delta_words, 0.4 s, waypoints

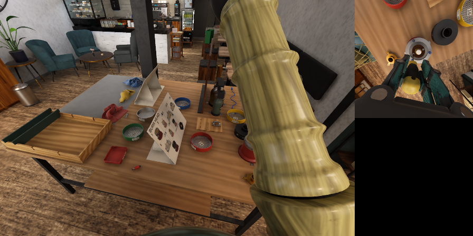R 475 516 581, 0 100 0, 81 0 59, 31. Base. Head -16 40. Camera 818, 0 64 77, 100 0 0

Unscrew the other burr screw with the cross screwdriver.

R right 2 down 2 cw 40 close 31 B500500500 E500500
